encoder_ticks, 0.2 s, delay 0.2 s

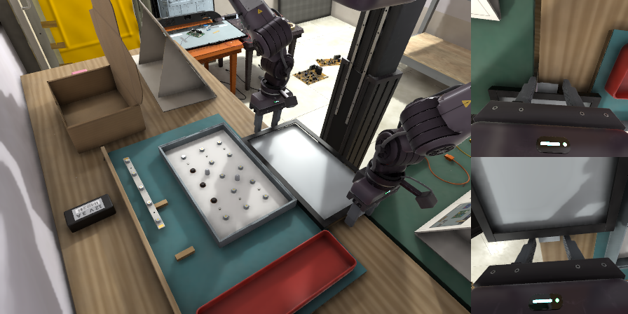R joints 75 0 -124 99 -59 -23 91, 284 27 12, 6 1 -100, 99 10 6, 52. L joints 56 90 -112 116 -33 -23 21, 246 391 14, 7 1 -100, 99 12 7, 52. Torso joints 828. Base. Camera 680 616 593, -31 -63 -71, -90 43 2
2897,2053,642,3169,1381,1781,3084,52,2684,3070,779,3372,1668,1783,2288,52,828,0,0,2048

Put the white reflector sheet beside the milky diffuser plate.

2920,2068,663,3211,1354,1781,3108,52,2696,3108,799,3409,1629,1785,2290,52,828,0,0,2048
